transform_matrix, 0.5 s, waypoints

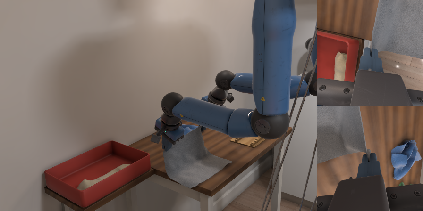R 480 -38 124, 41 10 -91, 91 4 42, 2. L 470 183 125, 41 -26 -87, -91 -4 -42, 2. Base. Camera -374 1052 702, 67 -67 -33, -72 -70 -5
right matrix: -0.079 0.908 0.412 0.480 0.994 0.040 0.103 -0.038 0.077 0.417 -0.905 0.124; gripper: 0.002
left matrix: -0.074 -0.909 0.411 0.470 -0.966 -0.038 -0.258 0.183 0.250 -0.416 -0.875 0.125; gripper: 0.002
base: 0.000 0.000 0.000

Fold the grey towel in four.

right matrix: -0.080 0.902 0.424 0.474 0.994 0.040 0.103 -0.038 0.076 0.430 -0.900 0.122; gripper: 0.000
left matrix: -0.077 -0.903 0.423 0.467 -0.967 -0.035 -0.251 0.183 0.242 -0.429 -0.870 0.123
